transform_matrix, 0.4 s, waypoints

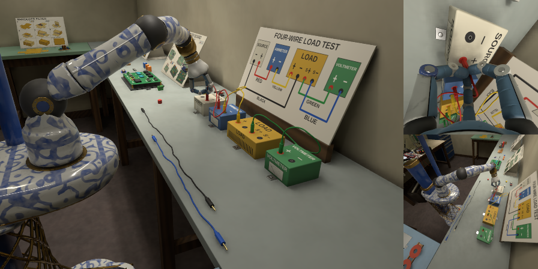R 655 258 94, 41 -11 -91, 88 -20 42, 4, tips 0 -13 128, 8 -2 135, -8 -3 135. Base. Camera 137 -855 474, 36 83 -43, 92 -40 0
matrix: 0.227 0.883 0.411 0.655 0.974 -0.200 -0.108 0.258 -0.013 0.424 -0.905 0.094; gripper: 0.004; thumb: 0.000 -0.013 0.128; index: 0.008 -0.002 0.135; middle: -0.008 -0.003 0.135
base: 0.000 0.000 0.000

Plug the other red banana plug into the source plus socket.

matrix: 0.227 0.884 0.409 0.656 0.974 -0.200 -0.110 0.257 -0.015 0.423 -0.906 0.094; gripper: 0.010; thumb: 0.000 -0.013 0.129; index: 0.017 0.003 0.140; middle: -0.017 0.003 0.140
